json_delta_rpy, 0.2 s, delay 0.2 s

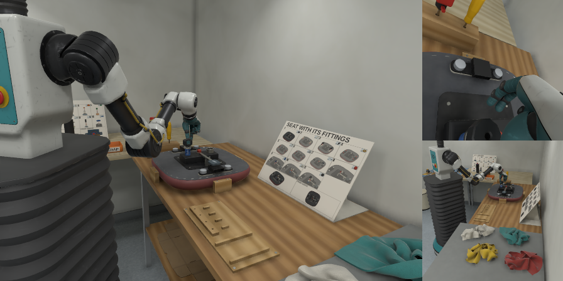R 610 -245 146, 0 0 -100, 99 14 0, 64, tips 7 2 123, 24 81 125, 6 81 125, -10 41 66, -21 39 60. Base. Camera -566 -589 473, 95 19 -26, 20 -98 2

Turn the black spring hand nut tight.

{"arm": {"position": {"x": 16.8, "y": 1.7, "z": -0.8}, "grip": 0.56, "thumb": {"thumb_x": 0.5, "thumb_y": 5.6, "thumb_z": -0.4}}}
